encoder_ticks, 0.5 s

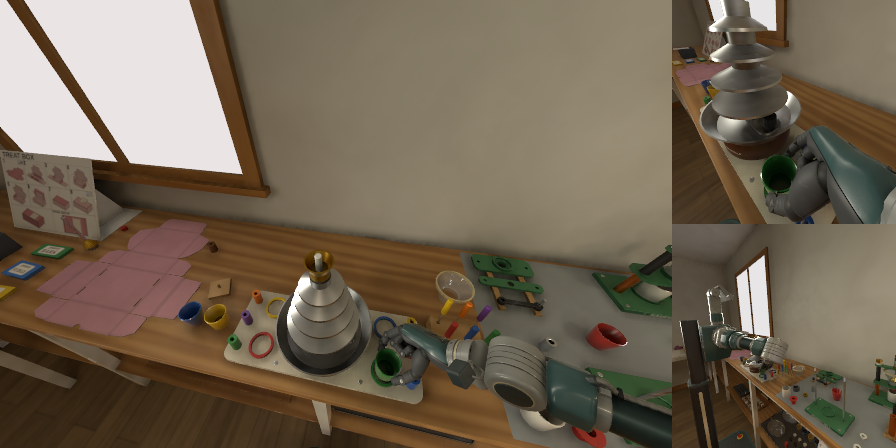R joints 75 73 -109 136 63 -22 48, 320 -54 75, -31 49 -82, 85 53 0, 31, tips 15 15 124, 15 76 125, 6 45 63, -10 42 56, -22 42 51. Torso joints 677. Base. Camera 133 15 607, 73 18 -66, 23 -97 0
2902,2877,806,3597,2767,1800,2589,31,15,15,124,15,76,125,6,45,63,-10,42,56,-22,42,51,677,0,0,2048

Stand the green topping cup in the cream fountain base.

2862,2858,808,3570,2721,1821,2608,15,16,27,123,17,65,124,6,45,62,-11,43,56,-22,42,51,677,0,0,2048
